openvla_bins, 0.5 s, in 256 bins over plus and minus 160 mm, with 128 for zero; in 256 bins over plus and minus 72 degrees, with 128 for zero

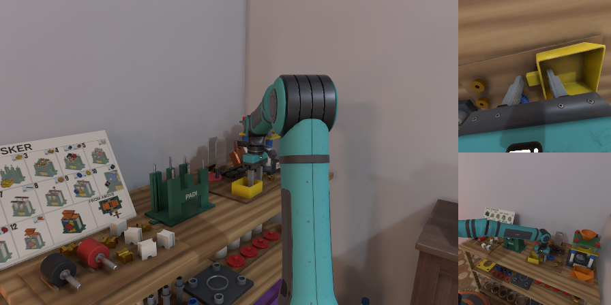R 101 118 1232, 0 97 25, -59 20 -78, 48. Base. Camera 464, 0 -97 -26

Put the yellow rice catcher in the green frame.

128 128 128 128 128 128 0 128 128 128
